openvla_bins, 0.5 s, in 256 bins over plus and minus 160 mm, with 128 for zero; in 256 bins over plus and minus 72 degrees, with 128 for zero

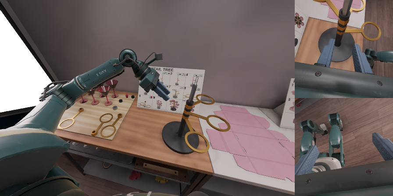R 305 172 86, 0 83 56, 90 24 -35, 110. L 81 -14 420, 73 64 24, -23 55 -80, 37. Base. Head 25 34. Camera 496, 0 -83 -56

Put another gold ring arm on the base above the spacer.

128 128 128 128 128 128 255 34 141 143 128 127 128 85 128 128 128 128 128
